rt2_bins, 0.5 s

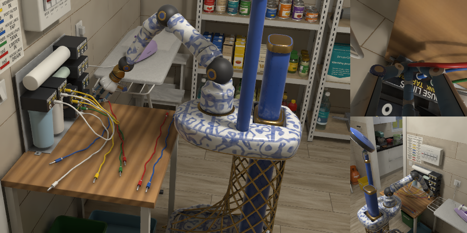R 659 -185 50, 61 0 -79, -1 100 -1, 0, tips 0 -8 144, 7 3 143, -3 1 141. Base. Camera -40 1747 1075, 14 -87 -48, -98 -18 4

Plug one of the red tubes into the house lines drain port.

0 130 128 128 128 128 128 224 128 128 128 128 128 128 128 128 129 128 128 128
